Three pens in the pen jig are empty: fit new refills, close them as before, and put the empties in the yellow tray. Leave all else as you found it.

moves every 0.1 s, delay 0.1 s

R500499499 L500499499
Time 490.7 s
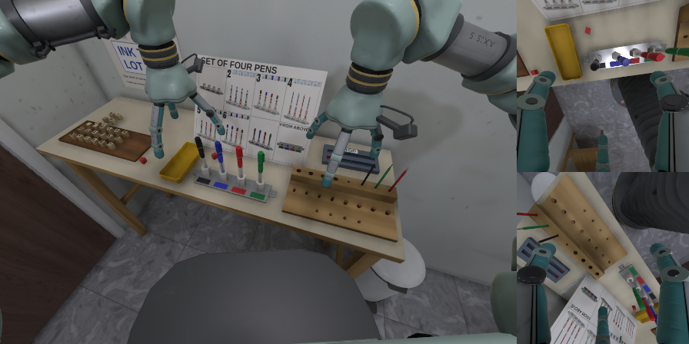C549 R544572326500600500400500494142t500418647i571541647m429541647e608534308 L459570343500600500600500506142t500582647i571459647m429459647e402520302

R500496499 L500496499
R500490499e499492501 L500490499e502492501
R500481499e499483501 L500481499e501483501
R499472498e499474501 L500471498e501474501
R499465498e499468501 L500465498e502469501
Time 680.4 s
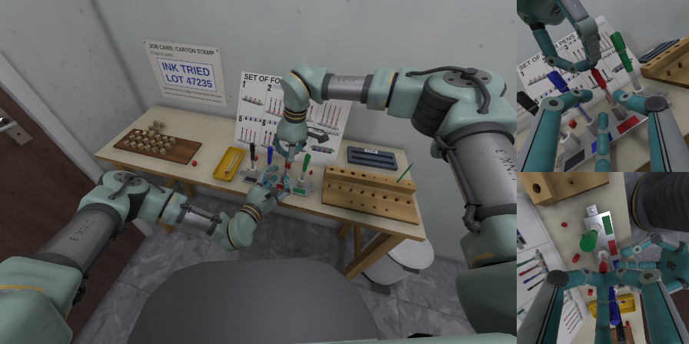C548 R522615373500600500411500454000t500494632i507504632m493504633e577543329 L514628364553500585585500447036t500526646i523487646m477487646e423591318

Rt500503497i494497495m504498497
Rt500501499i498499498m501499499
Rt500499500i501500500m499500500
Rt500498500i502501500m498501500
Rt500496500i503502500m497502500
Rt500495500i504502500m496503500
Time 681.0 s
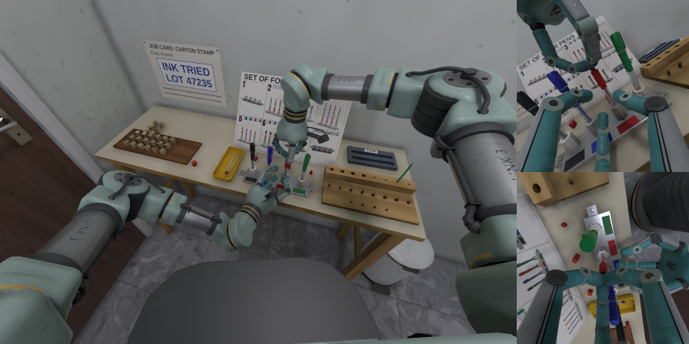C548 R522615373500600500411500454003t500492632i509505632m491504632e577543329 L514628364553500585585500447036t500526646i523487646m477487646e423591318

Rt500494500i504502500m496503500
Rm497502500
Rt500497501
hold
R499497499
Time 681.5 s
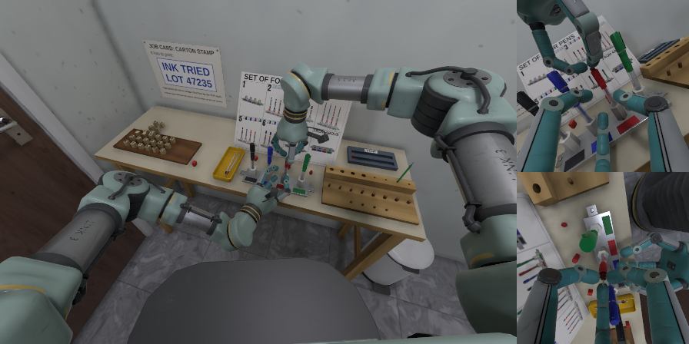C548 R522615373500600500411500454013t500486632i512507632m487507633e577543329 L514628364553500585585500447036t500526646i523487646m477487646e424591318

R499486499
R500475500500497500500t500498500i502501500m498501500
R506471507500483500500
R513474515500466499500t500498500
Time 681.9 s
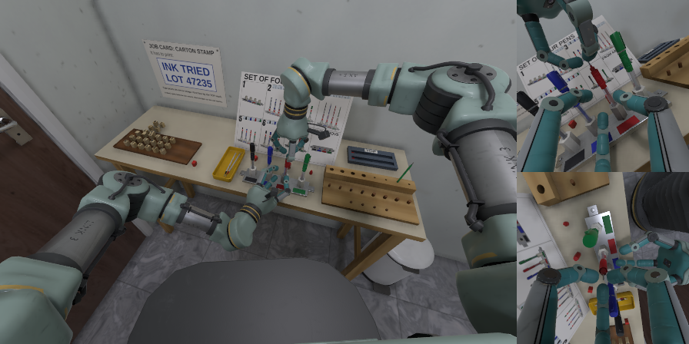C548 R522610373500600500413499450016t500484633i514508632m486508633e577540329 L514628364553500585585500447036t500526646i523487646m477487646e423591318

R520486524501451499500
R525496529501442500500
R530505530500437500500
R534510528500435500500
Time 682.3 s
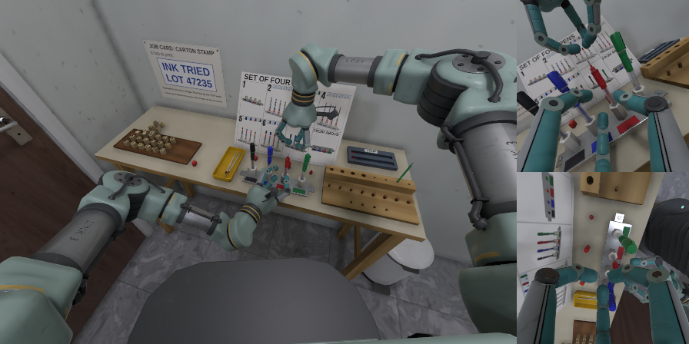C548 R529607382500600500453500411018t500483633i514508632m485508633e576538329 L514628364553500585585500447036t500526646i523487646m477487646e424591318

R537514523500435500500
R539516517501435500500
R539518505501435500500
R536521495501435500500
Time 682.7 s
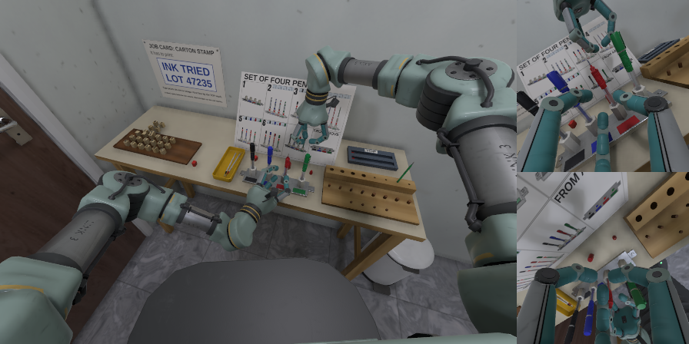C548 R541612388500600500521500402018t500483633i514508632m485508633e578540328 L514628364553500585585500447036t500526646i523487646m477487646e424591317

R527528487501435500500
R517536485500435500500
R509543488500438499500
R504547492500443499500
